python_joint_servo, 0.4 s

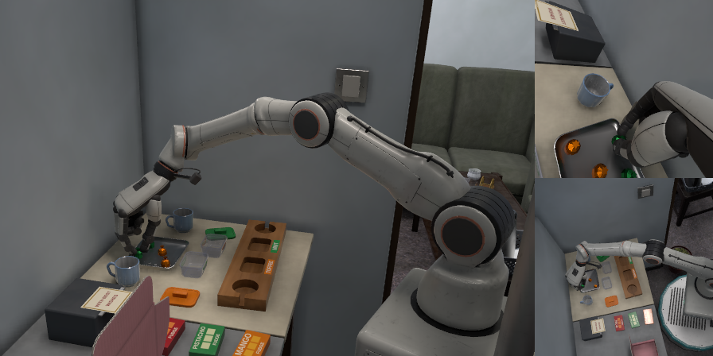R joints 3 62 52 23 66 -104, 825 91 36, 0 0 -100, 46 89 0, 0, tips 21 58 176, 25 88 178, 7 62 104, -14 57 93, -30 56 84. Torso joints 474. Base. Camera -96 914 708, 51 -78 -37, -83 -56 4
arm.servo_j([0.050, 1.091, 0.907, 0.405, 1.145, -1.818])
arm.gripper.move(0.000)
arm.move_thumb(0.021, 0.058, 0.176)
arm.move_index(0.025, 0.088, 0.178)
arm.move_middle(0.007, 0.062, 0.104)
arm.move_ring(-0.014, 0.057, 0.093)
arm.move_little(-0.030, 0.056, 0.084)
torso.move(0.474)
base.move(0.000, 0.000, 0.000)

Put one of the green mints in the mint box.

arm.servo_j([0.050, 1.079, 0.911, 0.397, 1.155, -1.819])
arm.move_thumb(0.021, 0.062, 0.175)
arm.move_index(0.023, 0.086, 0.177)
arm.move_middle(0.008, 0.062, 0.098)
arm.move_ring(-0.014, 0.059, 0.086)
arm.move_little(-0.030, 0.057, 0.079)
